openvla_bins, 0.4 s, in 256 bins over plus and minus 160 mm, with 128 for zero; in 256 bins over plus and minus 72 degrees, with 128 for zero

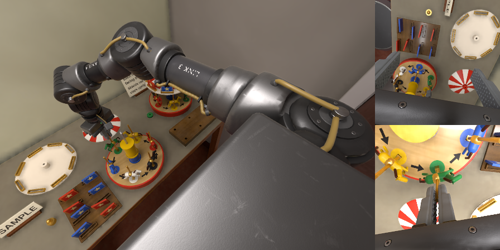R -337 44 708, -1 60 80, -41 73 -55, 5. L -530 66 375, 0 60 80, -69 -58 44, 110. Base. Camera 762, 0 -60 -80

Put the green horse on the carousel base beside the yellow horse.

128 134 134 128 128 128 0 128 128 128 128 128 128 255 128 128 128
